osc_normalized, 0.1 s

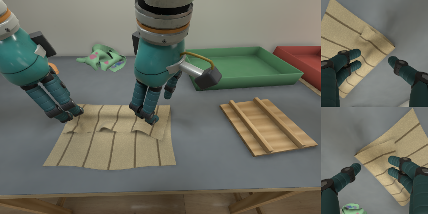R 392 2 73, 20 3 -98, -81 57 -14, 47, tips 0 -33 145, 12 32 147, -12 32 147. L 398 198 73, 21 -2 -98, 80 58 16, 47, tips 0 33 145, 12 -32 147, -12 -31 146. Base. Head 0 45. Camera 189 0 265, 71 0 -71, 0 -100 0

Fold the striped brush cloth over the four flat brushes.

[0.025, 0.033, -0.002, -0.013, 0.042, 0.100, 0.24, 0.000, 0.000, 0.000, 0.000, 0.000, 0.000, 0.000, 0.000, 0.000, 0.028, -0.024, 0.005, 0.025, 0.032, -0.109, 0.24, 0.000, 0.000, 0.000, 0.000, 0.000, 0.000, 0.000, 0.000, 0.000, 0.000, 0.000, 0.000, 0.000, 0.000]
